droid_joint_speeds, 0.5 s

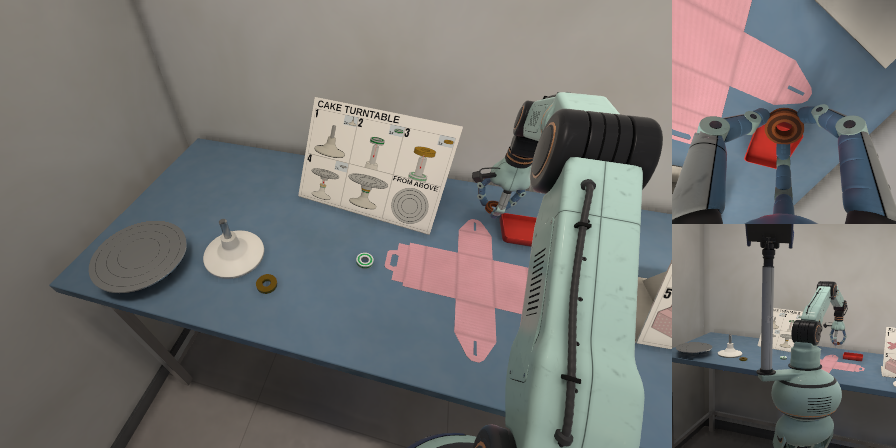R joints 41 53 60 4 62 -2, 496 -430 103, 1 -1 -100, 77 -64 2, 39, tips 0 -27 146, 24 12 145, -25 13 146. Torso joints 315. Base. Head -20 47. Camera 44 183 708, 64 -23 -73, -34 -94 0

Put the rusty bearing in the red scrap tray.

[0.24, 0.51, -0.91, 0.00, 0.42, 0.06, 0.83, 0.000, 0.000, 0.000, 0.000, 0.000, 0.000, 0.000, 0.000, 0.000, 0.000, 0.000, 0.000, 0.000, 0.00, 0.00]
